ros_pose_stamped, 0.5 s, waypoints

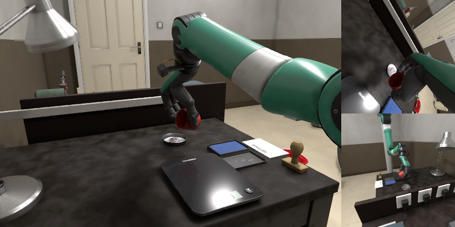R 634 34 110, -4 -35 -94, 97 19 -11, 53, tips 22 20 153, 30 92 154, 6 93 154. Camera 28 320 327, 89 -35 -29, -37 -93 -1
pose: {position: {x: 0.6336, y: 0.0336, z: 0.1097}, orientation: {x: 0.617, y: 0.767, z: -0.150, w: 0.095}}
gripper: {position: 0.0525}
thumb: {thumb_x: 0.0218, thumb_y: 0.0197, thumb_z: 0.1531}
index: {index_x: 0.0299, index_y: 0.0924, index_z: 0.1542}
middle: {middle_x: 0.0059, middle_y: 0.0928, middle_z: 0.1540}

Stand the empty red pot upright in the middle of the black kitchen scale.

pose: {position: {x: 0.5866, y: 0.0386, z: 0.1122}, orientation: {x: 0.645, y: 0.763, z: -0.017, w: -0.032}}
gripper: {position: 0.0376}
thumb: {thumb_x: 0.0218, thumb_y: 0.0290, thumb_z: 0.1515}
index: {index_x: 0.0297, index_y: 0.0862, index_z: 0.1533}
middle: {middle_x: 0.0060, middle_y: 0.0893, middle_z: 0.1532}
